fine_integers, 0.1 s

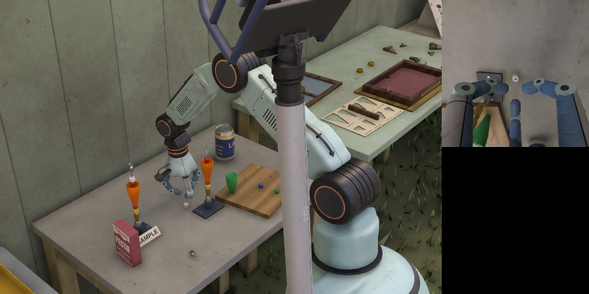R 531 28 48, -6 -7 -100, 93 -36 -3, 26, tips 0 -21 133, 18 10 133, -18 10 132. Base. Camera -665 917 1119, 65 -56 -52, -66 -75 -2
53087,2790,4752,25610,17634,-1366,2553,0,-2111,13255,1768,1007,13292,-1806,1041,13239,0,0,0

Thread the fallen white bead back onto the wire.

52998,2704,3136,25817,17648,-1265,2587,0,-2087,13314,1792,1015,13306,-1848,1059,13266,-11,0,0
